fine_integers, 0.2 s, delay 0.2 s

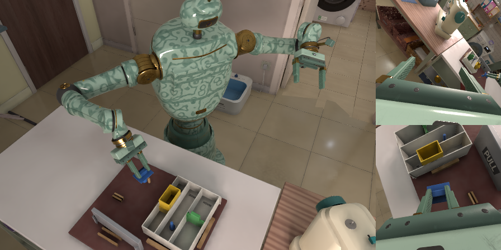R 483 -397 108, 50 21 -84, 39 -92 0, 31. L 483 289 263, 73 -44 -53, -29 -89 35, 110. Base. Camera 1062 -475 921, -63 28 -72, 42 91 -2
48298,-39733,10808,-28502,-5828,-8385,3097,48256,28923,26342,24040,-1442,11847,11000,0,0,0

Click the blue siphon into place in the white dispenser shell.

54639,-38894,16427,-28109,-6875,-8261,105,48290,28952,26321,24038,-1442,11849,11000,-7,2,1
